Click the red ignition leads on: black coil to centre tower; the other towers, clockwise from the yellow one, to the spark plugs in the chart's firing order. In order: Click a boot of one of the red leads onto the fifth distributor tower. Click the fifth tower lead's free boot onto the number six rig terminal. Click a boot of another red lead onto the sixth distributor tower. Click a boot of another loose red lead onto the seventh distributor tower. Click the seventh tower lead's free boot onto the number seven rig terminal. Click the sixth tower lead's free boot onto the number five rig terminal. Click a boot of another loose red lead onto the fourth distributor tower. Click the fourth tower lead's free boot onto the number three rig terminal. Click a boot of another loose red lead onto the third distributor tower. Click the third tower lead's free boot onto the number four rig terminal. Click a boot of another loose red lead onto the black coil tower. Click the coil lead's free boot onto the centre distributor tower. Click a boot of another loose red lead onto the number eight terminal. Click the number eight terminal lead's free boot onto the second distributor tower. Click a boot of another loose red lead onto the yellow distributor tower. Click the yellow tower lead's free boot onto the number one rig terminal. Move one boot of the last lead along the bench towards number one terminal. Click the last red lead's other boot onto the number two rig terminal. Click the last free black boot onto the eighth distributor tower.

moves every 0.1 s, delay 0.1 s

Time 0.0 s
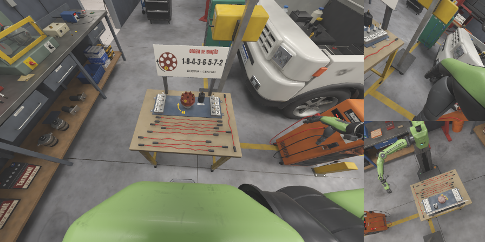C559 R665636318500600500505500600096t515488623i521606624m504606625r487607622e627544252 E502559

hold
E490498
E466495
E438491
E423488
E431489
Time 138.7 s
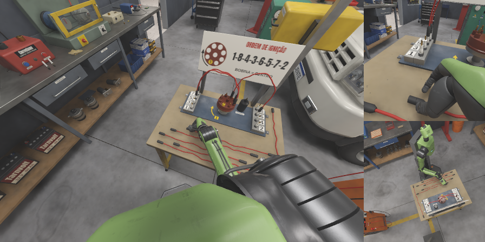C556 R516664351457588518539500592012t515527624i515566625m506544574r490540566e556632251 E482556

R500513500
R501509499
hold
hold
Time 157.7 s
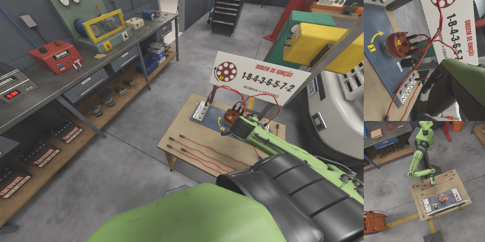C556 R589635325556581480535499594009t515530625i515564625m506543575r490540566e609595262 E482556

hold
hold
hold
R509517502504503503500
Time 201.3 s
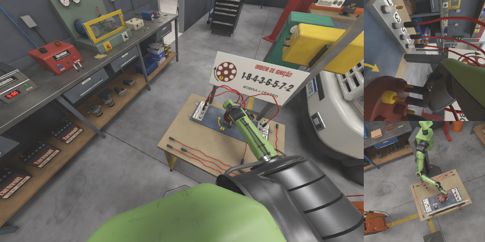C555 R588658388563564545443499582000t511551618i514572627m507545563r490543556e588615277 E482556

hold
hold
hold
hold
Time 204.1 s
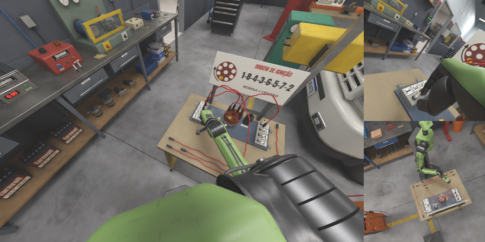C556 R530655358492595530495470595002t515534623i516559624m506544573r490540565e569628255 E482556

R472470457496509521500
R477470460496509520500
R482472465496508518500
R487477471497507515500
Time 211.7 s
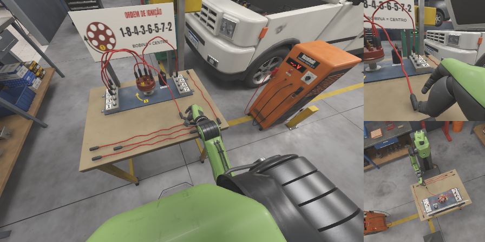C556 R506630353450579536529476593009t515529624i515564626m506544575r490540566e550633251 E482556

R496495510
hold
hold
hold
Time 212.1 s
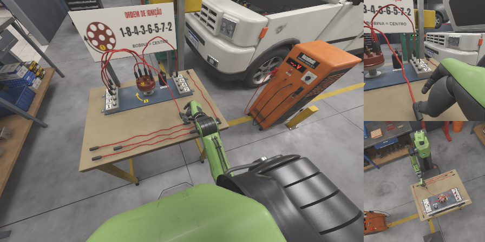C556 R504628356449577538530475592009t515529624i515564626m506544575r490540566e547633255 E482556

hold
R499503505494503501500t500498500i500502500
R498506509488505503500
R497506512485507504500i500502500
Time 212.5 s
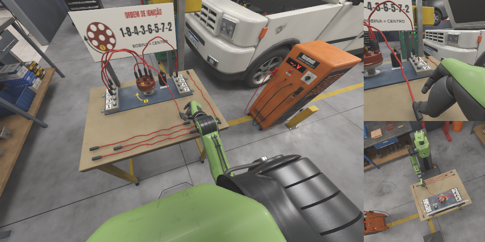C555 R504628357448578535533480592010t515528624i515565625m506544575r490540566e547633257 E482556

R497505511485507504500
R497502509485508504500
R497501507485508503500
R497501507485508503500
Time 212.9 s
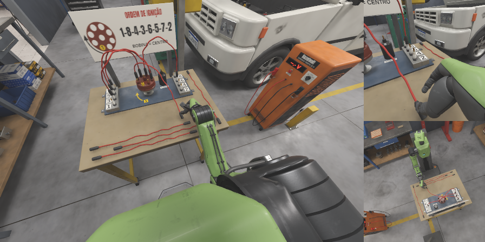C556 R503630361446581523543503590012t515528624i515566626m506544575r490540566e542632268 E482556

R497501505486508503500
R497507502489506503500
R497514499493505503500
R497517497497503503500
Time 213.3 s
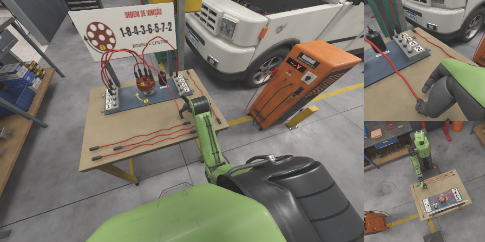C556 R501632362445582514551521583012t515528624i515566626m506544575r490540566e537630277 E482556

R498516496500501502500
R499513497501500501500
R499511498501500501500
R499506499
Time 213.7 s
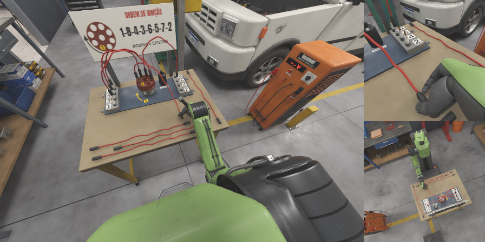C556 R501639361442581514552523582012t515528624i515566626m506544575r490540566e537631273 E482556

R500502499
hold
Rt500504500i500495500
Rt500505500
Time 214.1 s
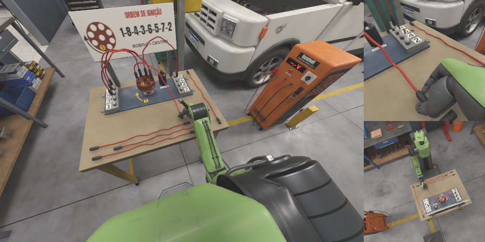C556 R500640361442580515552523582012t515528624i515566626m506544575r490540566e538631271 E482556

Ri500494500
Rt500504500i501494500
Rt500503500i501494500
Rt500503500i501494500
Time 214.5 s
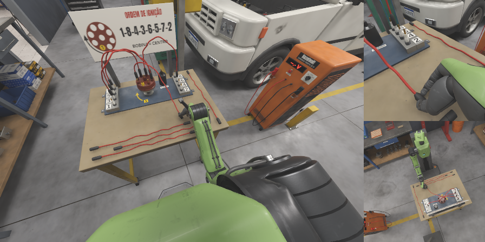C556 R500640361442580515552523582003t515533624i516558626m506544575r490540566e538631271 E482556

Rt500504500i501494499
Rt500504500i501495499
Rt500504500i500497500
Rt500504500
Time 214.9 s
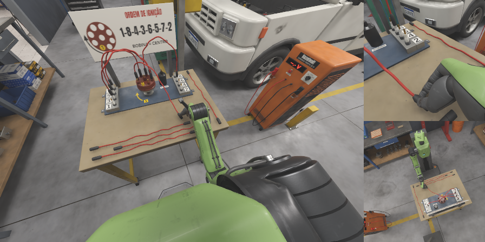C556 R500640361442580515552523582000t515537624i517552625m506544574r490540566e538631271 E482556

Rt500504500
Rt500505500
Rt501508497i502490497m500500499r500500499
Rt501517493i503482492m500500497r500500497
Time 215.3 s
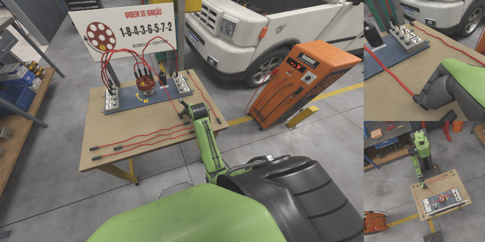C556 R500640361442580515552523582000t515540625i516552626m506544574r490540566e538631271 E482556

Rt502523490i504475489
Rt501508498i500494498m500500497r500500497
Rt501508498m500500497r500500497
Rt502506499i499499500m500500498r500501499
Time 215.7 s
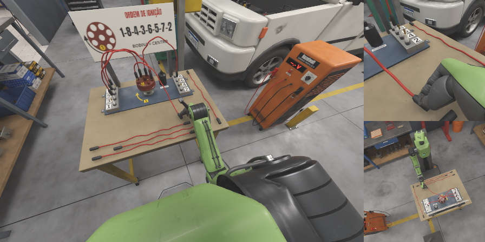C556 R500640361442580515552523582000t514539625i518549625m506544571r490540563e538631271 E482556

Rt502510497i501494498m500500501
Rt502511496i501492497m500500501r500500501
Rt501507497i500496498
R500501500t501498499i499505500m500500502r500499502
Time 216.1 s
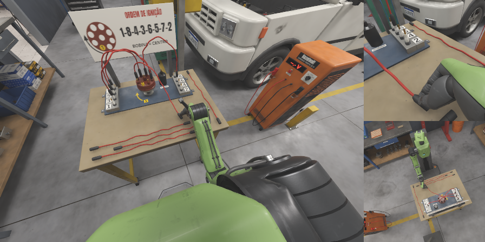C556 R500640361442580515552523582000t514541624i517551625m506544571r490541562e538631271 E482556

Rt501490500i498512500m500500503r500499503
R500501499t501489500i498512500m500500503r500500503
Ri499509500r500500502
R500499500
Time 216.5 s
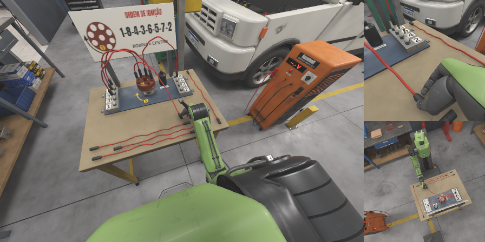C556 R500640360442580514552523582006t515532624i515562625m506544574r490540565e538631271 E482556

R500492500502500500500
R501483500504500501500
R506477500505500499500
R514476500504501497500
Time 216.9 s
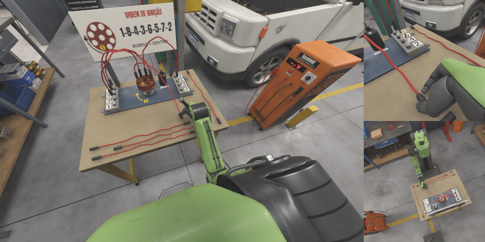C556 R501635361442579517552520583009t515530624i515564625m506544574r490540566e538631271 E482556

R523481500500503494500
R529487500497504492500
R530491500496504491500
R529492499496505492500
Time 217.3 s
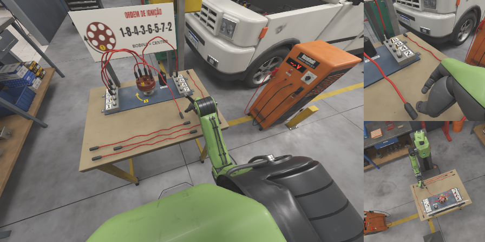C556 R509629361448583519556516581009t515529624i515564625m506544574r490540566e544630276 E482556

R520494499497504495500
hold
R501500500500500499500
hold
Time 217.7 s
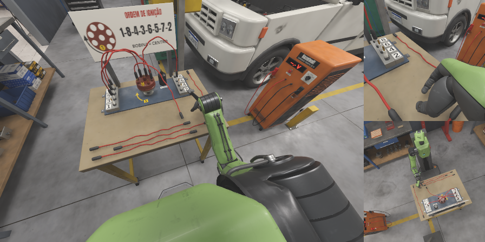C556 R518627360456588518561515578009t515529624i515564625m506544574r490540566e550628280 E482556

R501500499
R507500490499500498500
R514500477499499495500
R518498470499499494500
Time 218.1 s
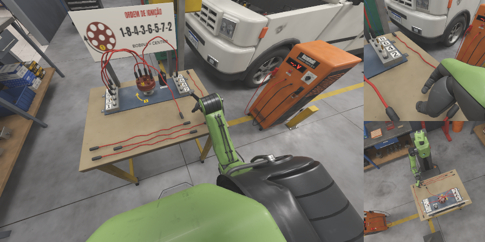C556 R519627359457588518561514578009t515529624i515564625m506544574r490540566e551628279 E482556

R518497469499499494500
R516497472499499494500
R513498475499498494500
R508498484
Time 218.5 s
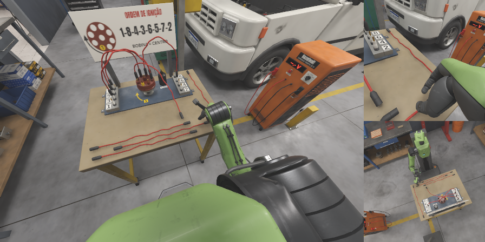C556 R527626345465592516561509579009t515529624i515564625m506544574r490540566e560629272 E482556

hold
R500500499
hold
hold
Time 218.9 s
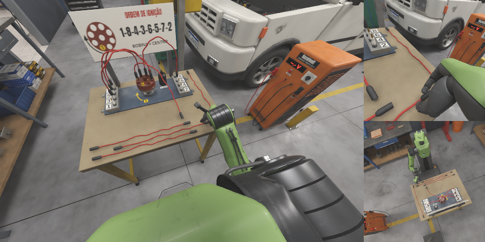C556 R529625342467593516560508579009t515529624i515564625m506544574r490540566e563628270 E482556

B500500496
B500500489
B500500480
B500500471
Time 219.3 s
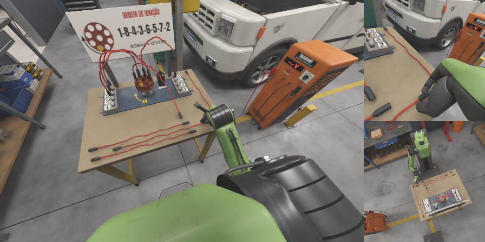C556 R529625342467593515560508579009t515529624i515564625m506544574r490540566e563628270 E482556

R501500500 B500500462
B500500453
B500500446
B500500439
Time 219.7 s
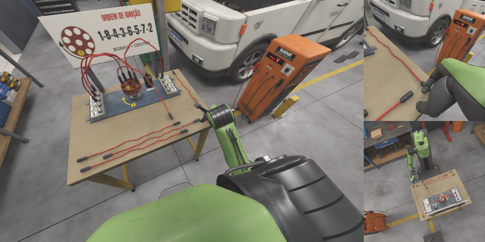C556 R529626342467593516560508579009t515529624i515564625m506544574r490540566e562628271 E482556

B500500434
B500500428
B500500423
B500500419
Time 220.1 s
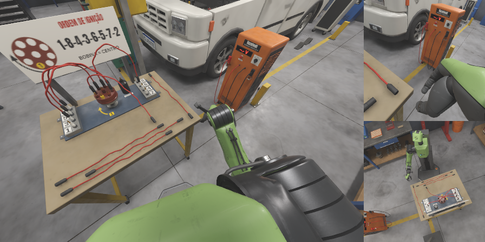C556 R529626342467593516560508579009t515529624i515564625m506544574r490540566e561628271 E482556

R501499499 B500500417
B500500416
R501500500 B500500415
R500500500500500500500 B500500415
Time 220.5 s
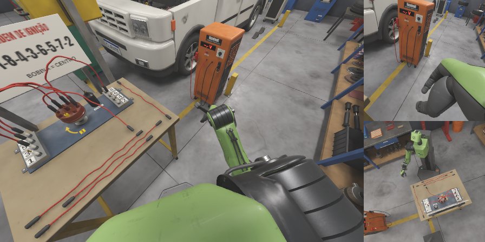C556 R529625342467593516560508579009t515529624i515564625m506544574r490540566e561628272 E482556

R500500500 B500500416
B500500418
B500500422
B500500426
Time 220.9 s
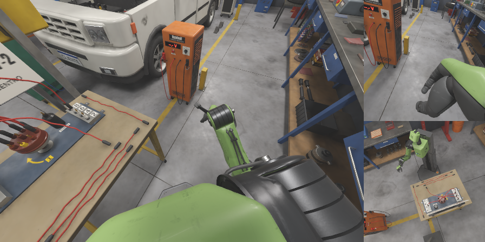C556 R529625342467593516560508579009t515529624i515564625m506544574r490540566e561628271 E482556

B500500432
B500500438
B500500445
B500500451
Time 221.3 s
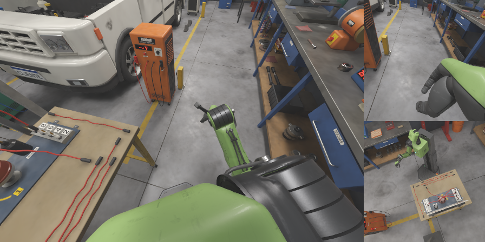C556 R529625342467593516560508579009t515529624i515564625m506544574r490540566e562628271 E482556

B500500460
B500500469
R499500501 B500500478
B500500486
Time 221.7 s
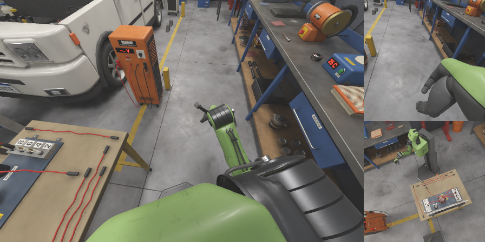C556 R529625342467593516560508579009t515529624i515564625m506544574r490540566e562628270 E482556

B498500495
B489500499
B474500501
B459500500
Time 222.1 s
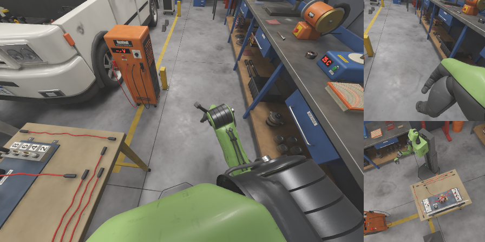C556 R529626342467593515560508579009t515529624i515564625m506544574r490540566e563628270 E482556

B448500500
R500498497 B443500500
B443500500
B450500500
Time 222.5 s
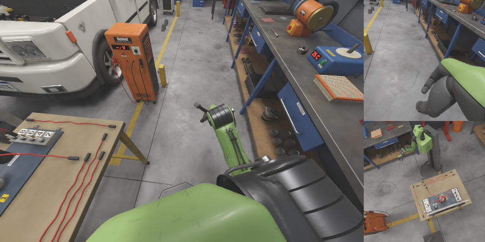C555 R529625342467593516560508579009t515529624i515564625m506544574r490540566e562628270 E482556

B461500500
B477500500
B491500501
B500500506
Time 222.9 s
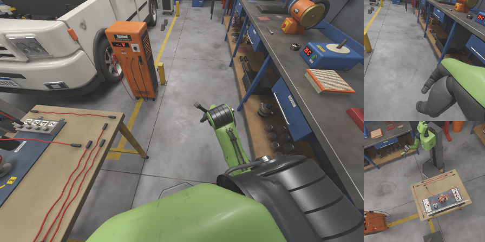C555 R529625343467593516560508579009t515529624i515564625m506544574r490540566e562628272 E482556

B502500515
B501500525
B500500534
B499500542
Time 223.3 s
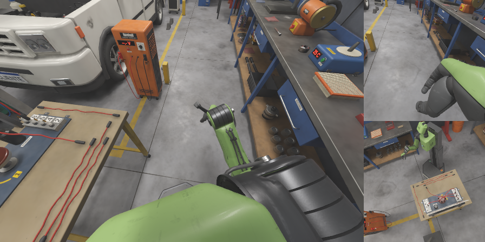C556 R529625342467593515560508579009t515529624i515564625m506544574r490540566e563628269 E482556

B499500550
R499500501 B500500558
R499500500 B500500564
B500500570
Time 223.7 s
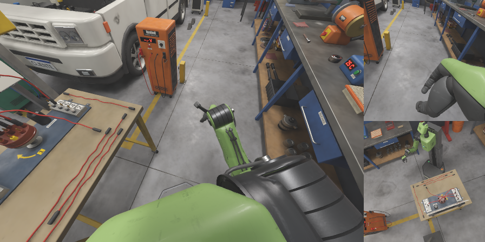C556 R529625342467593515560508579009t515529624i515564625m506544574r490540566e563628269 E482556

R499500500500499500500 B500500574
B500500579
B500500582
B500500584
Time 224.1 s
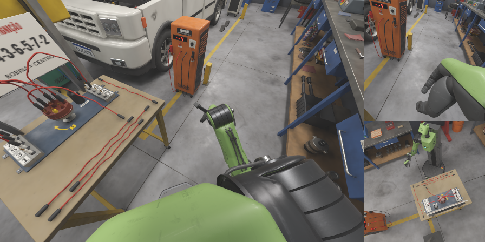C556 R529625342467593515560508580009t515529624i515564625m506544574r490540566e562628270 E482556

B500500585
B500500585
B500500585
B500500583
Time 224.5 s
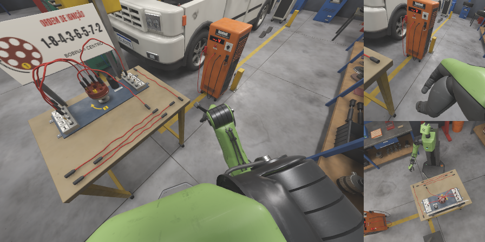C556 R529625342467593515560508580009t515529624i515564625m506544574r490540566e563628268 E482556

B500500580
B500500576
B500500571
B500500565
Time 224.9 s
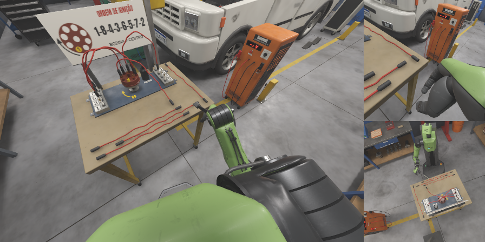C556 R529625342467593515560508580009t515529624i515564625m506544574r490540566e563628269 E482556

B500500559
B500500552
B500500544
B500500535
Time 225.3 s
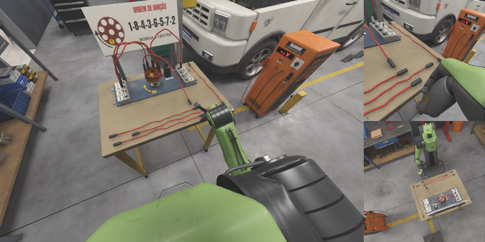C556 R529625342467593515560508580009t515529624i515564625m506544574r490540566e563628269 E482556

R501500499500501500500 B500500527
B500500518
B500500509
hold
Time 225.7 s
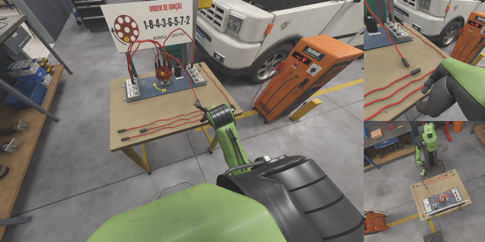C556 R529625342467593515560508579009t515529624i515564625m506544574r490540566e562628270 E482556

R500500500
hold
hold
R502507518496502498500
R504513537493503497500
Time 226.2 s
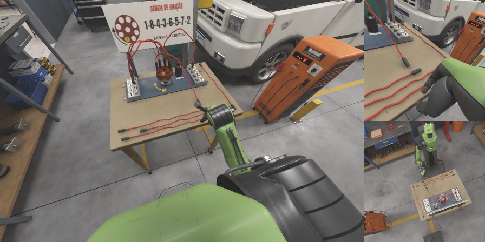C556 R529625342467593515560508579009t515529624i515564625m506544574r490540566e562628270 E482556

R505517551490504496500
R506516555488505496500
R507513556486505497500
R507510554486505498500
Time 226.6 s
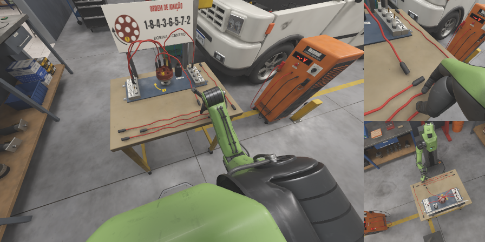C556 R532633363473596501566518573009t515529624i515564625m506544574r490540566e556625286 E482556

R506506549486504499500
R505502544486503499500
R504498535487502500500
R502496527488501501500
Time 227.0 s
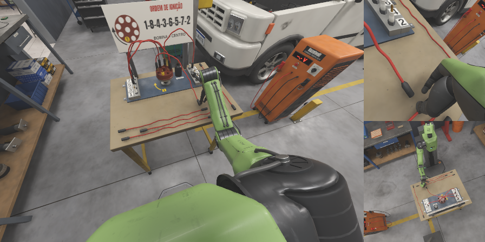C556 R534635382474595482570532564009t515529624i515564625m506544574r490540566e548613307 E482556

R501495520490501501500
R500495514493500501500
R500497507496500501500
hold
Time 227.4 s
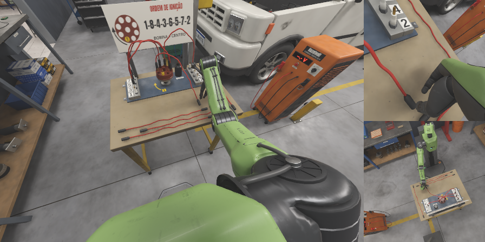C556 R534633389472591469569541559009t515529624i515564625m506544574r490540566e543601319 E482556

hold
hold
R495508501499501501500t500498500i500502500
R490516503497501502500
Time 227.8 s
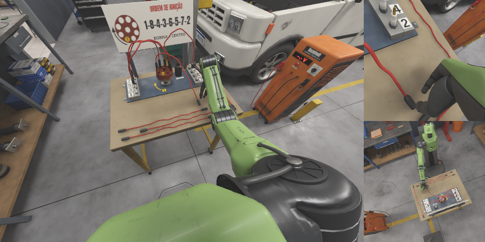C556 R534633389472591469569542559009t515529624i515564625m506544574r490540566e543600320 E482556

R488519501497501502500
R491516499
R495512497
R497509497
